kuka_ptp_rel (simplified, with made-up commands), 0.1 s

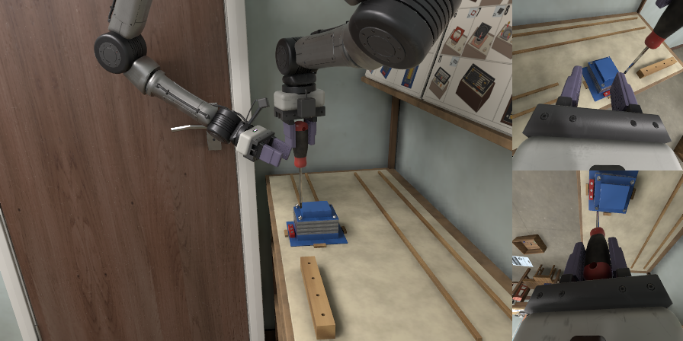R joints 48 3 -105 98 46 -83 5, 261 94 257, 0 0 -100, 99 15 0, 33. L joints -35 25 -14 97 -43 19 48, 242 215 185, 75 -55 -36, -59 -81 0, 45. Torso joints 692. Base. Camera 70 -701 489, 11 93 -34, 99 -14 -5

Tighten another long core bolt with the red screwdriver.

R: PTP_REL {A1 1.91, A2 -0.74, A3 -2.38, A4 -0.11, A5 1.40, A6 2.00, A7 -10.16}
R: GRIP(0.0)
